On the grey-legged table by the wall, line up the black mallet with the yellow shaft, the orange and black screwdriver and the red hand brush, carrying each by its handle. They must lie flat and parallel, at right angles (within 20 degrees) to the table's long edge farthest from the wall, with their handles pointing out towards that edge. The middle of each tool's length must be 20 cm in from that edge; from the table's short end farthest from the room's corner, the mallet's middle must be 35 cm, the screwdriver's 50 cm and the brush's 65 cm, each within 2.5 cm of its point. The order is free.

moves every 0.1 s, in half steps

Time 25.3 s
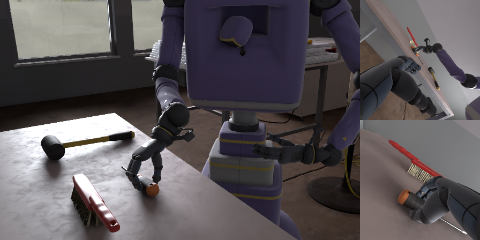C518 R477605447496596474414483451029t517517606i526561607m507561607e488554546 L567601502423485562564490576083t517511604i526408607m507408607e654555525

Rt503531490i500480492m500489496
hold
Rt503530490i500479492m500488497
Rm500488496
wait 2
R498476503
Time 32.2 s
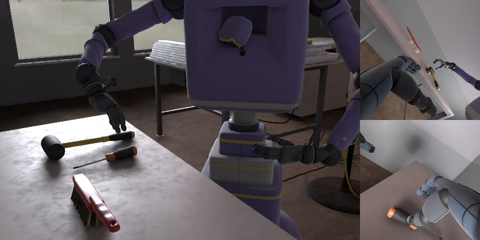C518 R451582499526596494544482412052t517507606i526574607m507574607e427520590 L567601502423486562564490576083t517511604i526408607m507408607e654555525

hold
hold
hold
hold
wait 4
R502496501 L502504501
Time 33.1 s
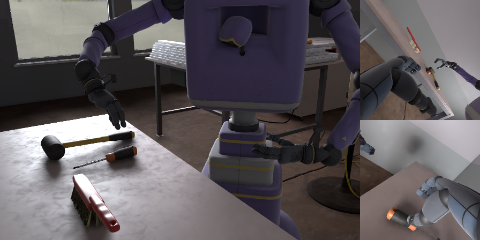C518 R451581499527596494544482412052t517507606i526574607m507574607e427520591 L567601502423486562564490576083t517511604i526408607m507408607e654555525

Re498504499 L502510501e497510496
Re495506502 L501514503e501516494
Re493508501 L502518501e503522495
R502492501e492508502 L502522501e503526495
Re492510502 L501528503e503530495
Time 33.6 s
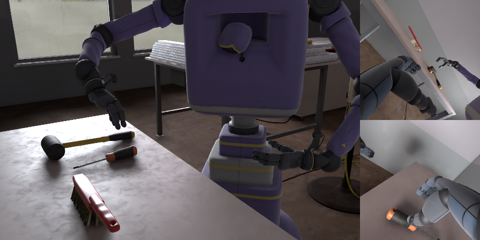C518 R451581499527596494544482412052t517507606i526574607m507574607e425521591 L567607502423486563564490576083t517511604i526408607m507408607e654560524

Re490510501 L502530501e502534492
Re490512501 L502534501e502536492
Re490512501 L502536501e502540492
Re490512501 L502538501e502540492
Re490512501 L502540501e500542491
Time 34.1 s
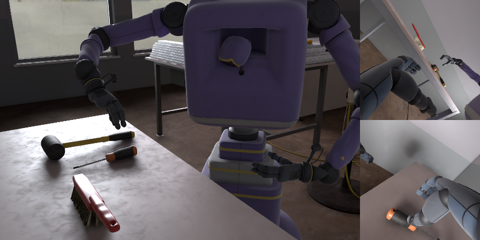C518 R451580499527596494544482412052t517507606i526574607m507574607e423524592 L567618502423486563564490576083t517511604i526408607m507408607e655570522

Re493512501 L501540503e500542491
Re493512501 L499540502e500542491
Re493510501 L500540500e502542492
Re494510499 L502538501e505542491
Re494510499 L502536501e508540491
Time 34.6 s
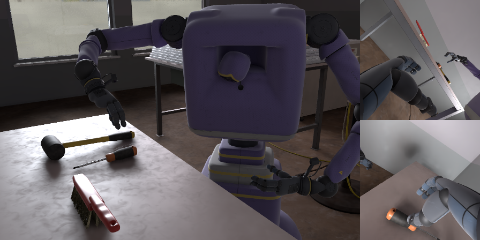C518 R451580499527596494544482412052t517507606i526574607m507574607e420526592 L567629502423486562564490576083t517511604i526408607m507408607e656582520

Re497510498 L502532501e508538491
Re497508498 L502528501e505532491
Re499506497 L502524501e502528492
R501498503e499508497 L502522501e499524493
Re499508497 L500516500e499520493
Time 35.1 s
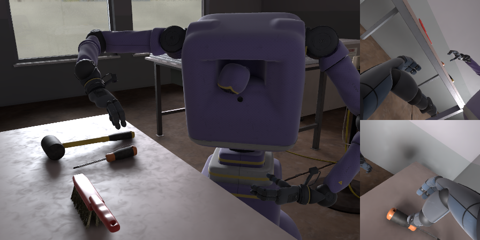C518 R451580499527596494544482412052t517507606i526574607m507574607e420526593 L567637502423486563564490576083t517511604i526408607m507408607e658590518

R502500501 L500510500e498514495
L502506501e497508496
hold
hold
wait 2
E500490
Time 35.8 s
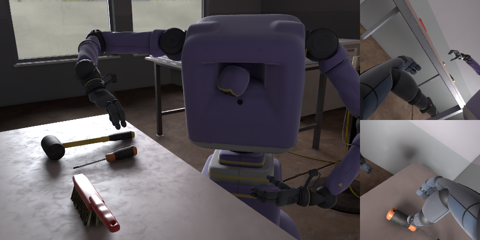C518 R451581499527596494544482412052t517507606i526574607m507574607e420527593 L567638502423486563564490576083t517511604i526408607m507408607e658592517

E501465
E502432
E503403
E503388
E503392
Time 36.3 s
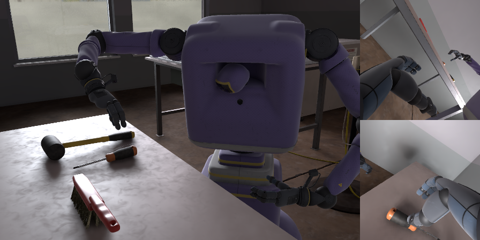C518 R451581499527596494544482412052t517507606i526574607m507574607e420527592 L567638502423486563564490576083t517511604i526408607m507408607e658592517

E503414
E502447
hold
hold
hold
